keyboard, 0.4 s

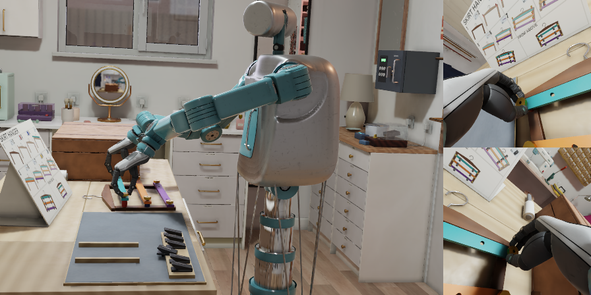R -370 468 2264, 0 100 -1, -100 0 10, 16, tips 15 30 124, 24 60 125, 6 62 125. L -292 467 1955, -1 100 -1, 83 1 55, 16, tips 16 -32 124, 24 -62 125, 6 -63 124. Base. Camera 530, 1 15 99, 100 -5 0

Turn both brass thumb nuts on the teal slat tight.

R> e40 x15 L> d1 e38 x15
